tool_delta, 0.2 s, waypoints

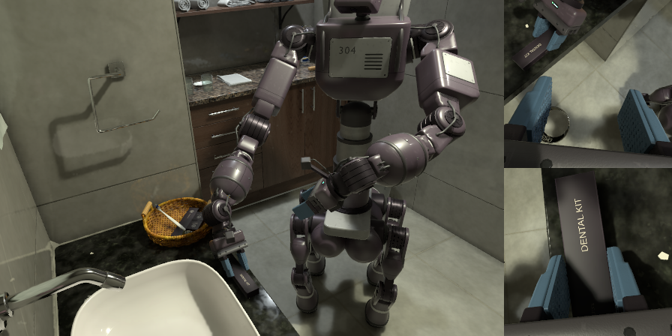R -89 747 806, 31 77 -56, -87 -1 -49, 38. L 107 545 820, -70 65 31, 41 0 91, 66. Camera 771, -3 46 89, 100 6 0

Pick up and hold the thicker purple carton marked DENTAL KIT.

R520499475501499500493 L504499505
